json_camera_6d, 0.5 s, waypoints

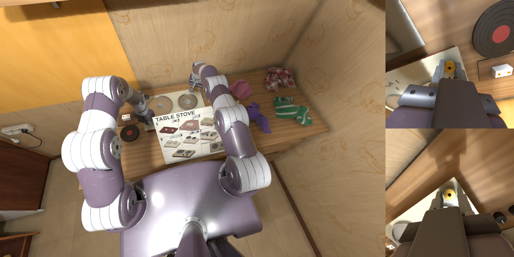R 20 -266 996, -6 24 97, 97 24 0, 37. L -260 -34 876, 0 47 88, -95 -28 15, 26. Base. Camera 831, 0 -47 -88
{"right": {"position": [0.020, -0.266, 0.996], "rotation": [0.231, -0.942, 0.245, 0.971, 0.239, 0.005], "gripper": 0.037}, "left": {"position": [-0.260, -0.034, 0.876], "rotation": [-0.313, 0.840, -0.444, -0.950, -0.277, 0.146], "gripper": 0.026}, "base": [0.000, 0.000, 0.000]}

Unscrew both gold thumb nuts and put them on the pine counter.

{"right": {"position": [0.020, -0.266, 0.996], "rotation": [0.326, -0.915, 0.239, 0.943, 0.331, -0.020], "gripper": 0.016}, "left": {"position": [-0.260, -0.034, 0.876], "rotation": [-0.313, 0.840, -0.444, -0.950, -0.277, 0.146], "gripper": 0.016}, "base": [0.000, 0.000, 0.000]}
